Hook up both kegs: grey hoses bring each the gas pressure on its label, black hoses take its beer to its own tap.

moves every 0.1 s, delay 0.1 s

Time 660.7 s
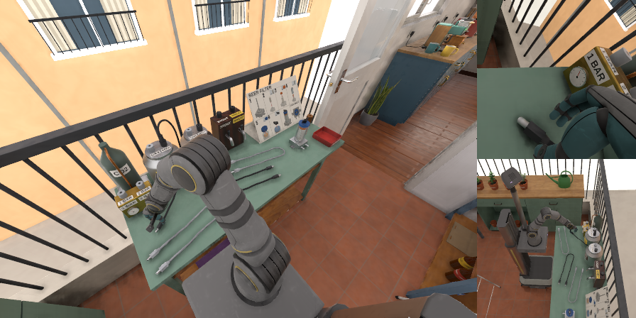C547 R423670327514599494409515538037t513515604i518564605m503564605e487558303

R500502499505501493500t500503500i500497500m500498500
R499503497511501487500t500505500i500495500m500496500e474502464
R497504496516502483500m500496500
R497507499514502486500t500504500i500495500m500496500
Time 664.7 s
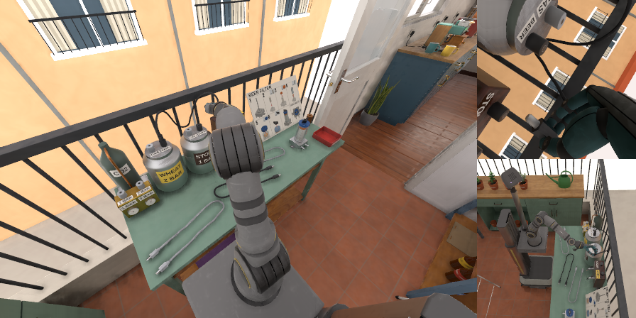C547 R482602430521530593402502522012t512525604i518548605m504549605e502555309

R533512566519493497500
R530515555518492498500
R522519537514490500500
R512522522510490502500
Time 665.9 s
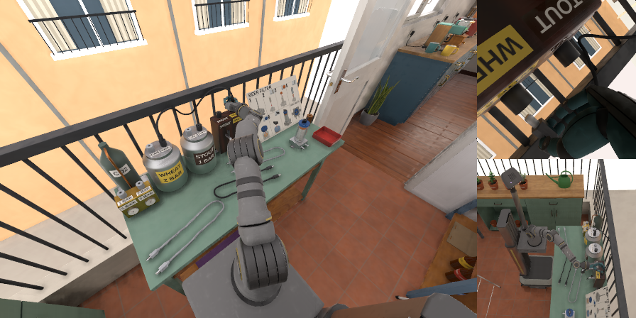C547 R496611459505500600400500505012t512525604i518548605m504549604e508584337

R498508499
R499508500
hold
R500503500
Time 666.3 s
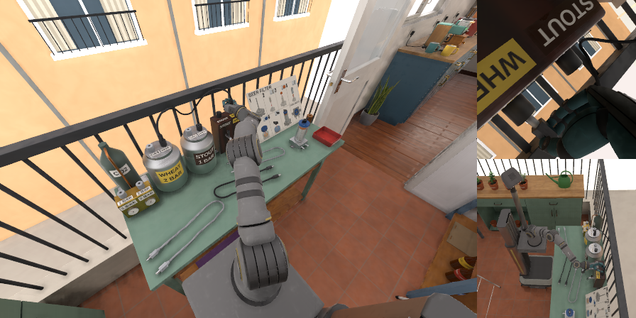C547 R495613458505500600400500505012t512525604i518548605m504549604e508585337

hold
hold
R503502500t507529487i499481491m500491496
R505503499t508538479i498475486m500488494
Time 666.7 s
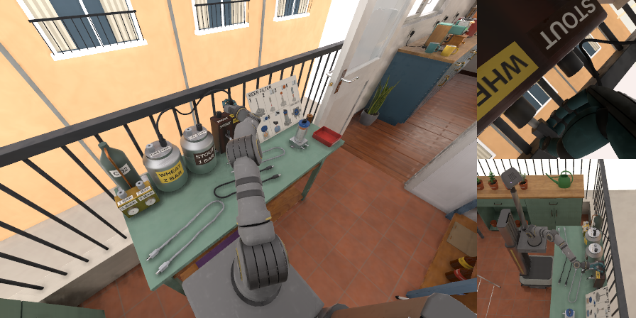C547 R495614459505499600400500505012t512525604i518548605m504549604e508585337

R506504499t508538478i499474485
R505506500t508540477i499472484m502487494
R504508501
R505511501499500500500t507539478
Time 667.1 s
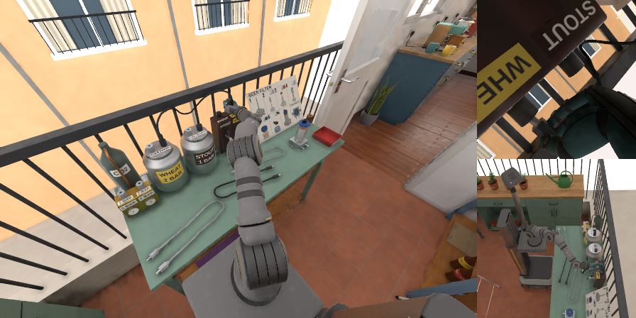C547 R496614458504499600400500504010t513526604i517549605m503548604e508585338

R505513501m499486493
R506517501
R506519502
R506520502t505538477
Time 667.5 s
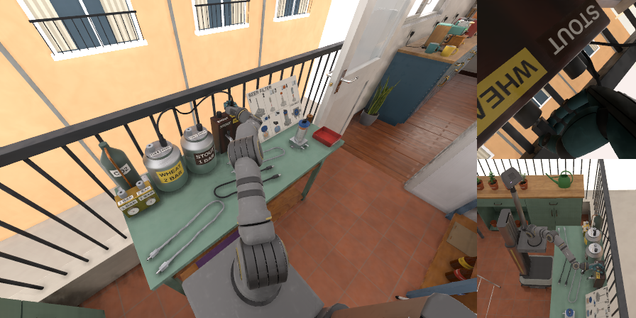C547 R496615459504498600400499504010t514526604i518549606m504549605e509587339

R505520502
R503516501
R501515500
R500513500
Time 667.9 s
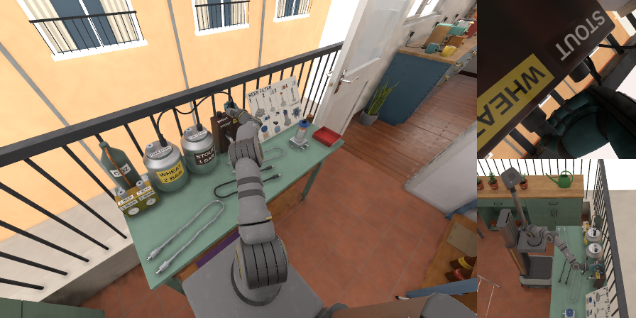C547 R496617459504498600400499504011t512527604i517550606m503550606e509588340

R500507500
R500500500
R500496500
R500493500
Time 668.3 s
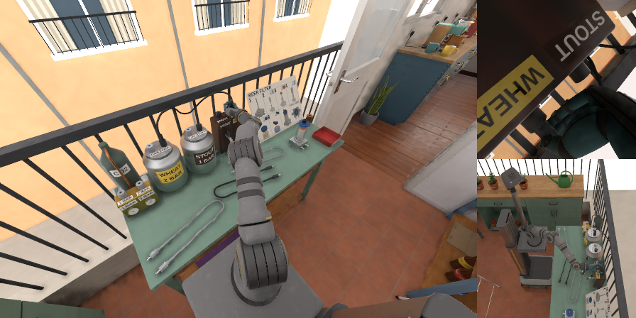C547 R496617459504499600400499504011t512527604i517550606m504550606e509587339

hold
hold
R500500499
R500504499t503538477m500487493
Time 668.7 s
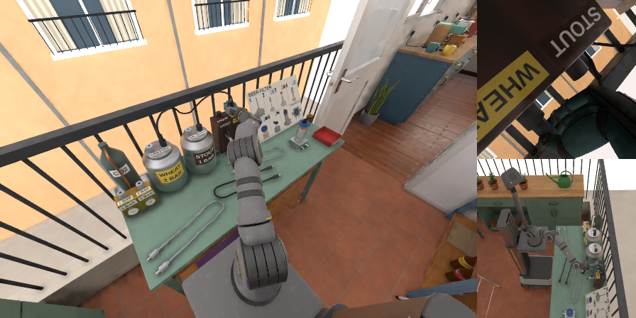C547 R496616458504500600400500504010t515527604i518550606m504548605e509586337

R500505499
hold
hold
hold
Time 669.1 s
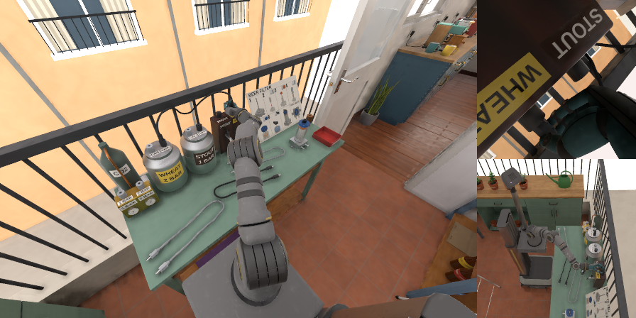C547 R496617458504500600400500504010t513527604i518550606m502548605e509587338

R500502500t501522492i499484494m501493497
R500501500t501500500i500499500m500499500
Rt500499500i500501500m500501500
Rt500499500i500502500m500502500
Rt500499499i500502499m500502499
Rt500499499i500502499m500503499
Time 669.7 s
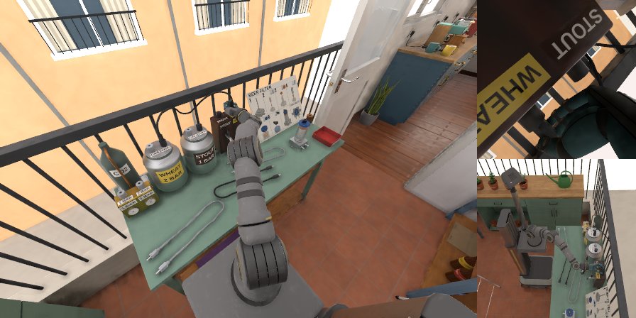C547 R496617458504500600400500504015t513524604i518552606m502550606e509586338

R500500500t500493499i500508499m500509499
Rt500493501i500509500m501512500
Rt500495501i500507500m501508500
R501499497500499500500
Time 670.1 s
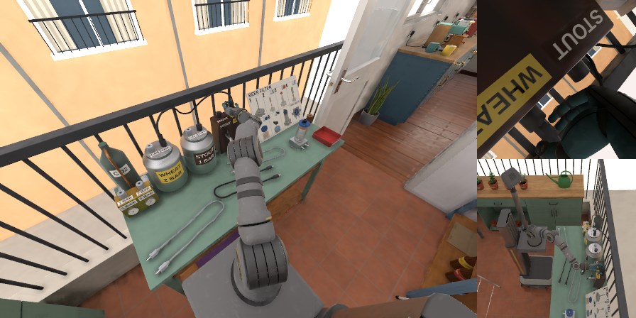C547 R496617458504500600400500504030t513518604i518560605m503560605e509586338

R503497487499496501500t500497500i500504500m501503500
R507494472497491502500i500503500
R512494450495485502500
R517496432493479499500
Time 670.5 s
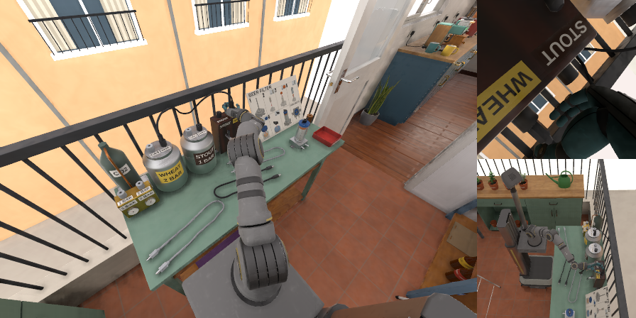C547 R497616453498502600400499498036t513515604i518564605m504564605e509583336

R522502422491476494500
R527509421490475487500
R532518428490476478500
R536524437490476471500
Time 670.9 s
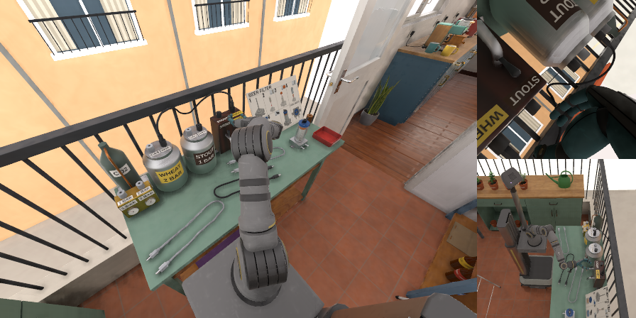C547 R504617427473513596404506473038t513514604i518564605m504564605e512570329

R540529447491477465500
R541532456491476462500
R542533463492476460500
R542533468491475459500
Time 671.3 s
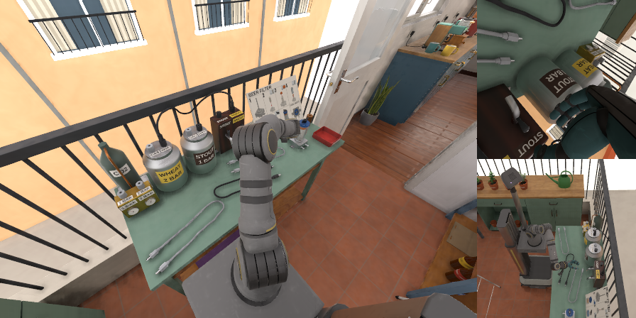C547 R516628409459536584424537447038t513514604i518564605m504564605e513566326

R542533472489474459500
R541533475487472459500
R540534477485471459500
R539534479484470460500
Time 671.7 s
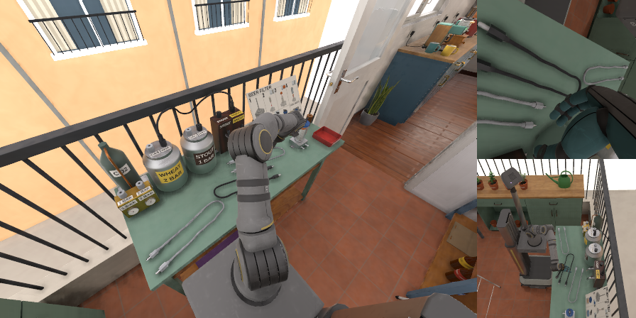C547 R530640398459565564467555423038t513514604i518564605m504564605e511569328

R538535480481469461500
R536537482479469463500
R531541485479471467500
R525544488480474472500
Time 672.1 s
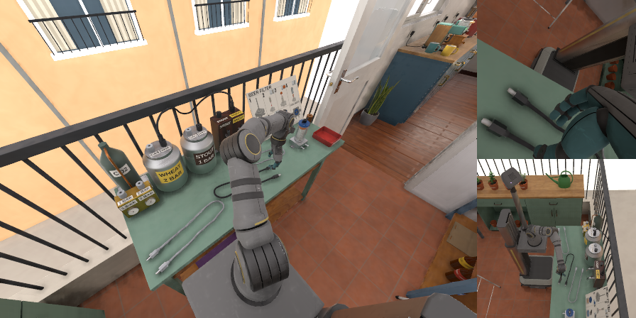C547 R544653390476591535519540410038t513514604i518564605m504564605e505578333

R517543492485481480500e483542513
R510539496490488487500e486541511
R504527499495494494500
hold
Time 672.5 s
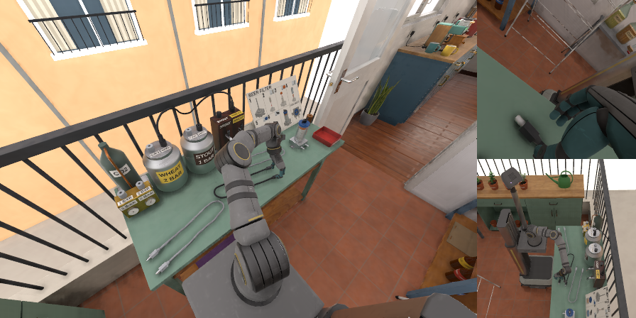C547 R550668386492599515544517412038t513514604i518564605m504564605e500592338

hold
hold
hold
R499511500500505500500t500506500i500495500m500496500
R499521501500508500500
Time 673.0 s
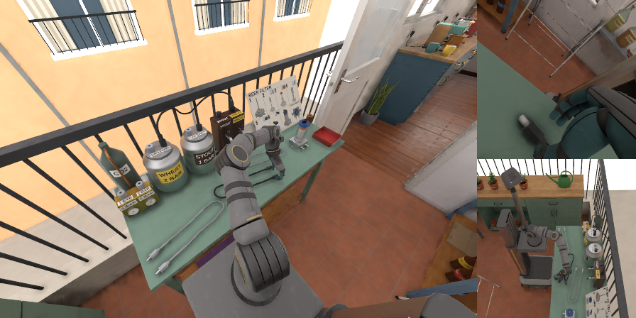C547 R550670387493599514546516412037t513515604i518564605m504564605e499596339

R500523501500508500500i500495500m500496500
R500517501t500504500i500495500m500496500
R500509500t500504500i500495500m500496500
Ri500495500m500496500
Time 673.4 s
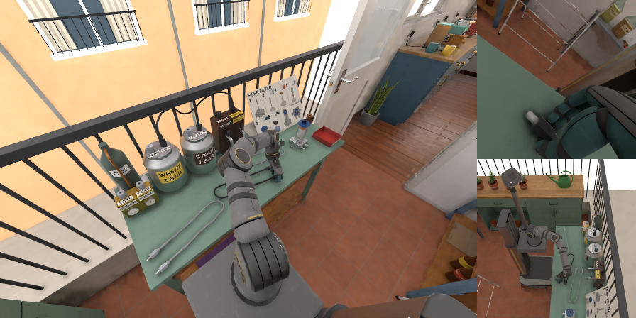C547 R550677387494599514539515409025t513521604i518557605m504559605e501600340

Rt500504500i500495500m500496500
Rt500504500i500495500m500496500
Rt500504500i500495500m500496500
Rt500499500i500501500m500496500
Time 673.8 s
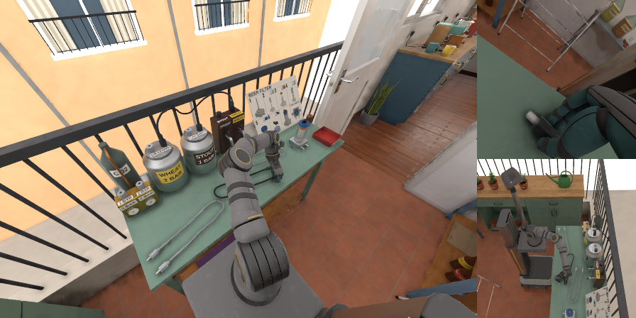C547 R550677387494599514539515409017t513524605i518553606m504554605e501600341

Ri500501500m500496501
Rm500496501
Rm500495500
R499499502t500507499i500497499m500499499
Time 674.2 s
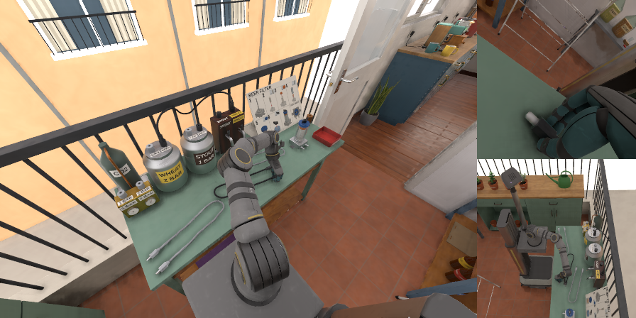C547 R550677387494599514539515409017t513522605i518553605m504550606e501600341

R497485504502503503500t501515496i500492498m500498498
R493469509504507506500t502522493i499487496m500496497
R483454520511512514500t501514495i499492497
R472448531517517521500t501513496i499491497
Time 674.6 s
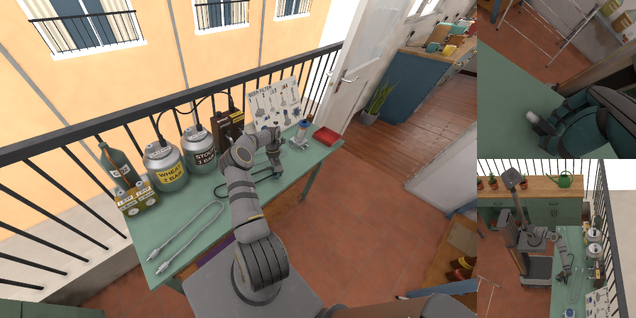C547 R549671389491598518533520408012t513526604i517551605m504550605e502598340

R465447540521521527500t501515495i500489496m500494497
R463449542522523531500t502517494i500488496
R463451543521524533500t502518493m500494497
R462452542520524535500
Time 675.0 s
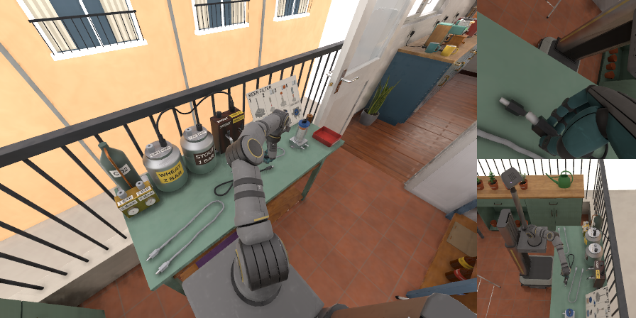C547 R537654402470584545501547412012t513526604i518551605m503550605e508587338

R462453543518523536500
R461453543517523536500
R460453544516522537500
R459453543515522537500
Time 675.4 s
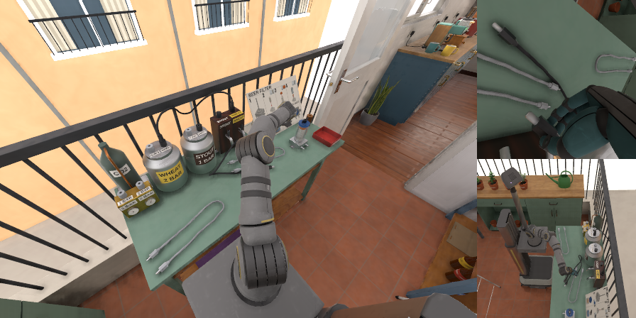C547 R523637418457557570457555429012t512527604i518551605m503550605e515582336

R456454543514521538500
R453455541512520538500
R445457539510518538500
R439461536509515537500
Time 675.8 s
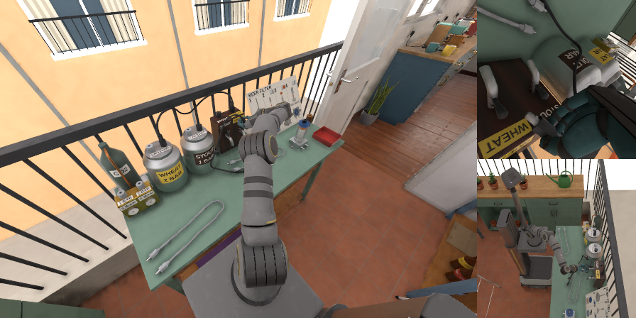C547 R508620433458525587421538451012t512527604i518551605m503550605e517579335

R434469531507512533500
R434478526505510528500
R446492518503508521500
R461503511502506514500
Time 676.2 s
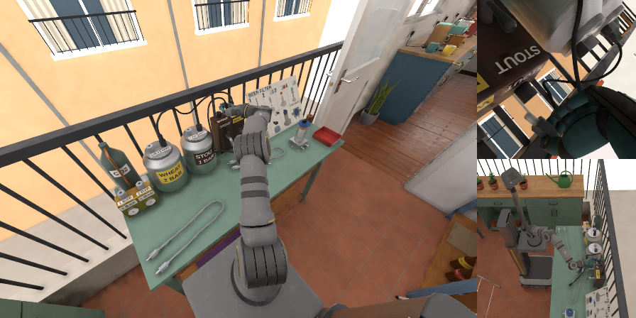C547 R487609444466504594407509465012t512526604i518551605m503550605e513580335

R480507505501504508500
R491505502
hold
hold
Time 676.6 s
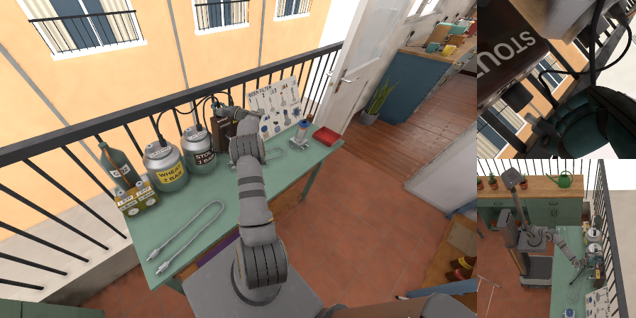C547 R480610446470500595405500470012t512526604i518551605m503550605e510582336

hold
hold
R498501496
R497503493
R497504493
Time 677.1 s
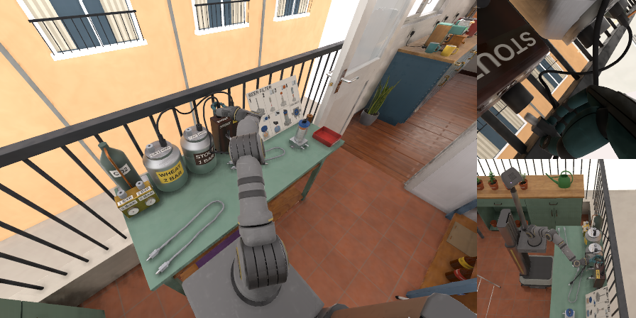C547 R480611446470500595405500470012t512526604i518551605m503550605e510582336

R498505497
R499506499t504518494i499488495
R499507500
R500505500
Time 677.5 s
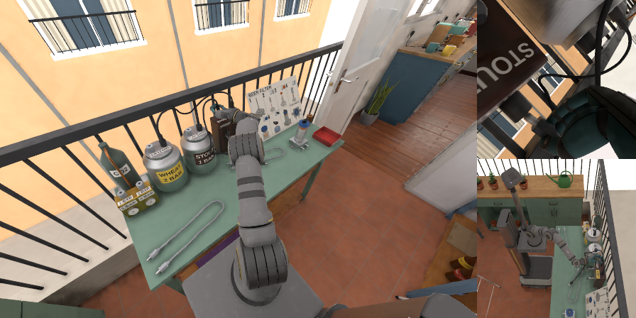C547 R479612444470500595405500470012t512526604i518551605m503550605e509581335

hold
hold
hold
R501502502t504523491i499486494m501493497
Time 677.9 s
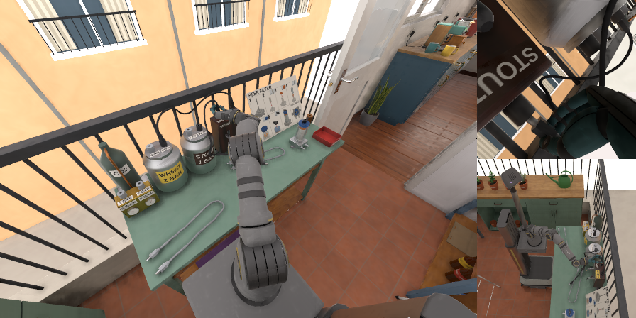C547 R479613444470499595405500470012t512526604i517550605m503549604e509581336

R503504504t506534482i499478489m501489495
R503506504t507538478i499476487m501488494
R503507503t507539478i500474486m500486494
R504509503t507538478
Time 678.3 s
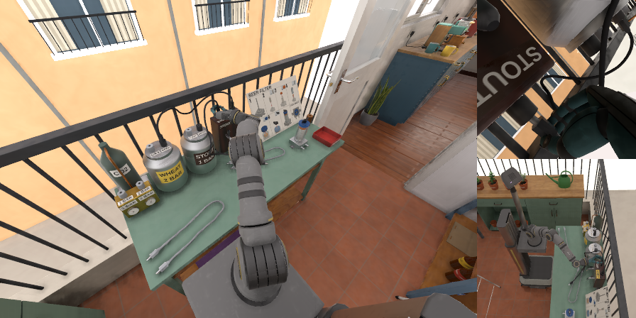C547 R479614445469499595405500469010t512527604i518550605m504550604e509582337

R505512503
R505514503m502486493
R504514503
R504517503
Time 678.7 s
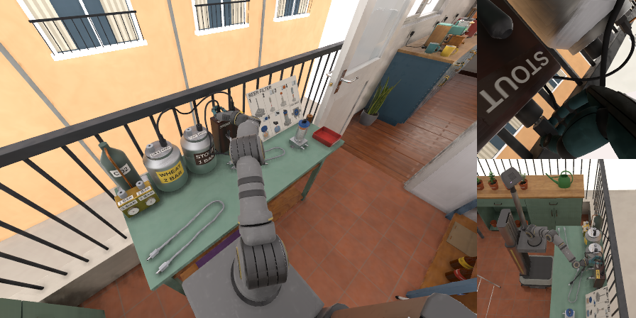C547 R480616446469498595405500469010t512527604i516550605m502549605e510584338

R504519504
R503517503498501499500
R502515501
R501514501
